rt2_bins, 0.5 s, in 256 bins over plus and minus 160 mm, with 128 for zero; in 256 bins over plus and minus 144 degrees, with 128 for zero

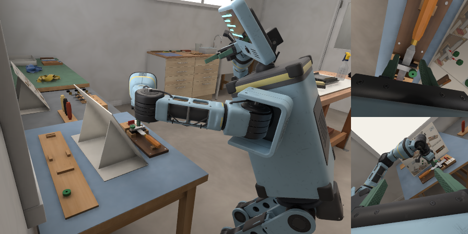R 368 -72 418, 40 84 -37, 78 -52 -34, 110. L 585 173 104, 0 0 -100, 20 98 0, 46. Base. Camera -88 932 567, 50 -77 -39, -82 -56 7

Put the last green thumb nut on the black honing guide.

0 128 128 128 128 128 128 0 57 122 126 129 128 146 141 128 128 128
